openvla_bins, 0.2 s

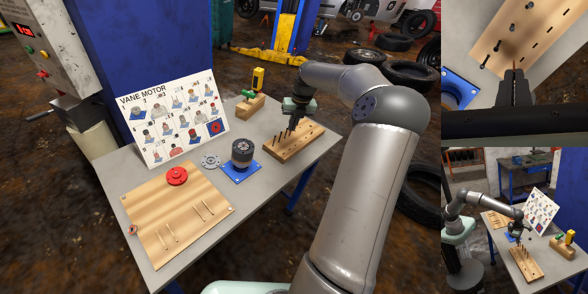R 286 -79 799, 0 70 71, 99 7 -8, 2. Base. Head 2 45. Camera 645, 0 -70 -71

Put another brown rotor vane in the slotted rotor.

99 131 109 127 93 93 0 128 128 128 128 128
